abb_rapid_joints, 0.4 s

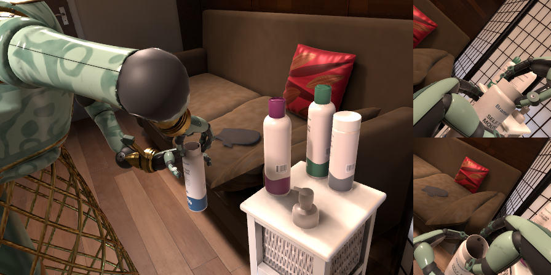R joints 78 58 64 134 -164 -51 107, 340 -102 827, -3 34 -94, 100 8 0, 33, tips 13 16 104, 17 63 105, 3 61 105. L joints 30 14 76 68 -93 51 50, 338 -91 774, 15 -99 -3, -99 -15 0, 70, tips 13 2 104, 18 -80 105, 4 -82 105. Torso joints 674. Camera 125 -667 1162, 36 81 -46, 88 -46 -11
T_ROB_R: MoveAbsJ [78.1,58.5,64.1,134.2,-164.4,-51.4,107.1], vmax, fine, tool0;
T_ROB_R: g_MoveTo 33.3;
T_ROB_R: Set_thumb [12.9,16.0,104.3];
T_ROB_R: Set_index [17.4,62.7,105.3];
T_ROB_R: Set_middle [3.0,61.1,105.3];
T_ROB_L: MoveAbsJ [30.2,14.3,76.4,68.1,-93.4,50.7,50.2], vmax, fine, tool0;
T_ROB_L: g_MoveTo 70.1;
T_ROB_L: Set_thumb [13.0,1.8,104.4];
T_ROB_L: Set_index [17.6,-79.9,105.5];
T_ROB_L: Set_middle [3.5,-81.8,105.2];
Set_torso [674.1];

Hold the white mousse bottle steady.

T_ROB_R: MoveAbsJ [78.2,58.4,64.1,134.3,-164.4,-51.5,107.1], vmax, fine, tool0;
T_ROB_R: g_MoveTo 18.6;
T_ROB_R: Set_thumb [14.7,36.0,99.2];
T_ROB_R: Set_index [17.0,49.7,102.3];
T_ROB_R: Set_middle [3.5,53.9,103.0];
T_ROB_L: MoveAbsJ [30.2,6.0,76.6,60.3,-91.3,49.4,49.6], vmax, fine, tool0;
T_ROB_L: g_MoveTo 55.8;
T_ROB_L: Set_thumb [13.0,-5.7,104.4];
T_ROB_L: Set_index [17.6,-73.9,105.5];
T_ROB_L: Set_middle [3.5,-74.1,105.2];
